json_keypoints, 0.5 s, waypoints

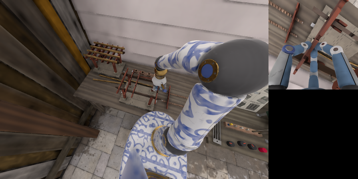R 382 103 229, 1 -13 -99, 1 99 -13, 6, tips 0 -13 147, 7 6 145, -7 6 145. Base. Camera 3 170 824, 47 14 -87, 29 -96 0
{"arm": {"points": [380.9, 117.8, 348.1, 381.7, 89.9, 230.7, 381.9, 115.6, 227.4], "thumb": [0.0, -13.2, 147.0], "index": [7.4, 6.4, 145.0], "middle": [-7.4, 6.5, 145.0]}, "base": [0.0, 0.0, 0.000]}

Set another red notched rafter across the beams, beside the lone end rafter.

{"arm": {"points": [381.0, 117.7, 347.6, 381.8, 81.2, 231.3, 382.0, 124.2, 225.8], "thumb": [0.0, -19.2, 147.0], "index": [17.6, 9.7, 147.0], "middle": [-17.0, 9.8, 146.6]}, "base": [0.0, 0.1, 0.000]}
